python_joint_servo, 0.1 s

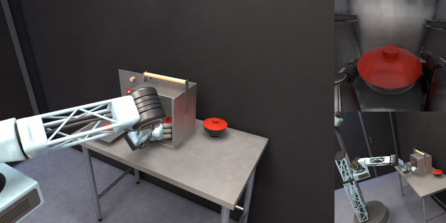R joints 33 87 44 91 -14 -59 47, 991 -9 803, 98 -2 -18, -2 -100 1, 146, tips 0 -85 176, 30 81 178, 0 85 178, -30 78 179. Torso joints 540. Base. Camera -97 -707 1561, 75 47 -46, 52 -85 -2
arm.servo_j([0.572, 1.511, 0.776, 1.588, -0.244, -1.036, 0.813])
arm.gripper.move(0.146)
arm.move_thumb(0.000, -0.085, 0.176)
arm.move_index(0.030, 0.081, 0.178)
arm.move_middle(0.000, 0.085, 0.178)
arm.move_ring(-0.030, 0.078, 0.179)
torso.move(0.540)
base.move(0.000, 0.000, 0.000)

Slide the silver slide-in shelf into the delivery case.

arm.servo_j([0.592, 1.497, 0.773, 1.654, -0.245, -1.077, 0.807])
arm.gripper.move(0.152)
arm.move_thumb(0.000, -0.089, 0.176)
arm.move_index(0.030, 0.086, 0.177)
arm.move_middle(0.000, 0.088, 0.178)
arm.move_ring(-0.030, 0.085, 0.179)
